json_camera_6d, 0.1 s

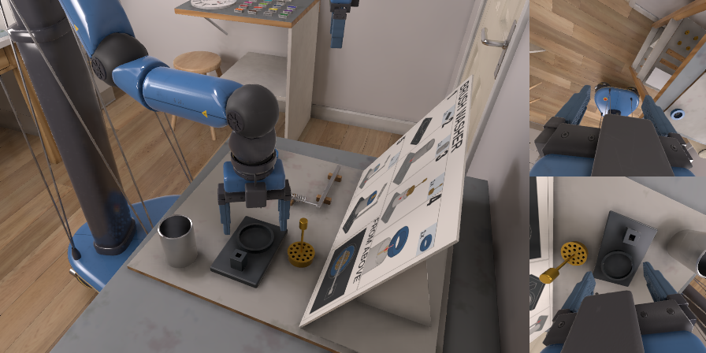R -17 82 703, 0 78 63, -100 6 -7, 88. L 188 -369 1047, 0 78 62, -11 62 -78, 94. Base. Camera 567, 0 -78 -62
{"right": {"position": [-0.017, 0.082, 0.703], "rotation": [0.095, 0.626, -0.774, -0.995, 0.059, -0.075], "gripper": 0.088}, "left": {"position": [0.188, -0.369, 1.047], "rotation": [0.993, 0.071, -0.090, -0.115, 0.621, -0.776], "gripper": 0.094}, "base": [0.000, 0.000, 0.000]}

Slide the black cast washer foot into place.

{"right": {"position": [-0.017, 0.086, 0.707], "rotation": [0.096, 0.625, -0.774, -0.995, 0.060, -0.075], "gripper": 0.088}, "left": {"position": [0.187, -0.369, 1.048], "rotation": [0.993, 0.071, -0.091, -0.115, 0.621, -0.776], "gripper": 0.094}, "base": [0.000, 0.000, 0.000]}
